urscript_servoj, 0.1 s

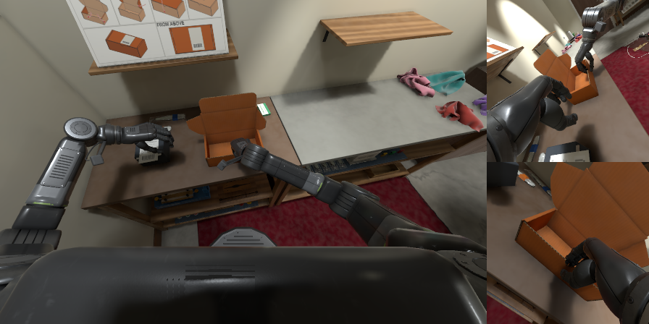R joints 36 18 -65 101 6 -67 50, 454 29 815, 14 5 -99, 92 36 15, 5, tips 16 36 123, 20 57 126, 4 55 124, -12 53 121, -27 54 109. L joints 13 50 -4 94 103 -72 -65, 430 297 913, 15 -35 -93, -36 86 -38, 35, tips 15 -22 124, 21 -72 125, 4 -72 125, -13 -72 122, -27 -74 109. Torso joints 334. Base. Head 0 58. Camera 67 2 1410, 52 0 -86, 0 -100 0
servoj([0.6341, 0.3130, -1.1427, 1.7574, 0.1104, -1.1740, 0.8675]) # right
rq_move(241) # right
set_thumb([0.016, 0.036, 0.123]) # right
set_index([0.020, 0.057, 0.126]) # right
set_middle([0.004, 0.055, 0.124]) # right
set_ring([-0.012, 0.053, 0.121]) # right
set_little([-0.027, 0.054, 0.109]) # right
servoj([0.2251, 0.8719, -0.0783, 1.6332, 1.8021, -1.2622, -1.1377]) # left
rq_move(162) # left
set_thumb([0.015, -0.022, 0.124]) # left
set_index([0.021, -0.072, 0.125]) # left
set_middle([0.004, -0.072, 0.125]) # left
set_ring([-0.013, -0.072, 0.122]) # left
set_little([-0.027, -0.074, 0.109]) # left
set_torso([0.334])
set_base([0.000, 0.000, 0.0000])
set_head([0.0004, 1.0133])

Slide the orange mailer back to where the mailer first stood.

rq_move(220) # right
set_thumb([0.015, 0.033, 0.124]) # right
set_index([0.020, 0.060, 0.126]) # right
set_middle([0.004, 0.060, 0.125]) # right
set_ring([-0.012, 0.061, 0.121]) # right
set_little([-0.027, 0.063, 0.109]) # right
rq_move(163) # left
set_index([0.021, -0.071, 0.125]) # left
set_little([-0.028, -0.075, 0.109]) # left
